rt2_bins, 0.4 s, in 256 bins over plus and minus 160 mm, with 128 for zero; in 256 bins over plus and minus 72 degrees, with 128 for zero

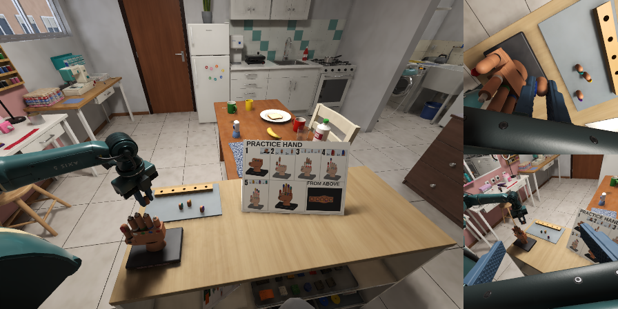R 299 -150 571, 42 84 -35, 90 -43 3, 110. L 385 408 179, 2 0 -100, 97 -23 2, 17. Base. Camera 112 27 637, 77 25 -59, 31 -95 0

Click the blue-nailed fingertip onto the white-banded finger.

0 128 128 128 128 128 128 0 86 126 158 128 128 184 255 128 128 128
